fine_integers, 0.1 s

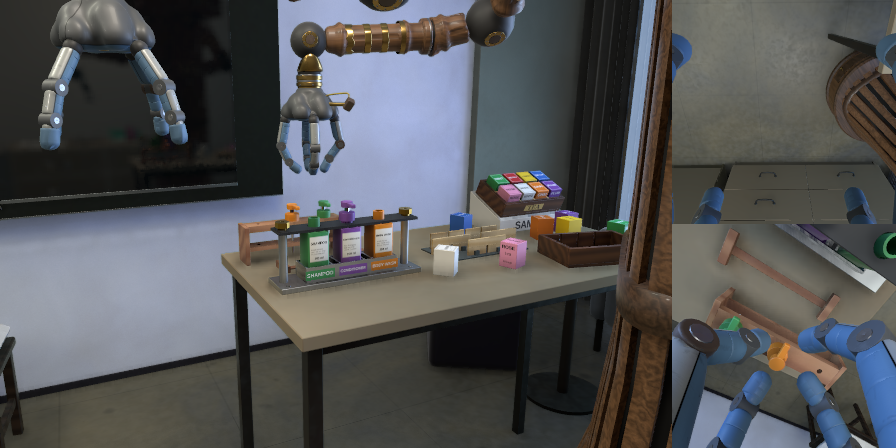R 663 -314 237, -1 0 -100, 78 62 0, 42, tips 0 -30 179, 31 0 179, 0 31 178, -31 0 179. L 651 265 360, 0 0 -100, 13 -99 0, 195, tips 0 110 179, 110 0 179, 0 -110 179, -110 0 179. Base. Camera -4 834 418, 45 -86 -24, -89 -46 0
66283,-31389,23666,-13647,-28239,20,4188,0,-3005,17869,3086,-8,17860,-2,3143,17834,-3095,4,17859,65081,26519,35971,31338,2029,38,19540,0,10971,17885,10980,1,17880,0,-10981,17880,-10984,0,17878,0,0,0

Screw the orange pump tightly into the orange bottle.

70380,-32956,23338,-8422,-30281,-41,3656,0,-2705,17769,2686,-8,17760,-2,2743,17734,-2695,4,17759,65082,26515,35961,31325,2028,28,19540,0,10971,17885,10980,1,17880,0,-10981,17880,-10984,0,17878,0,11,4
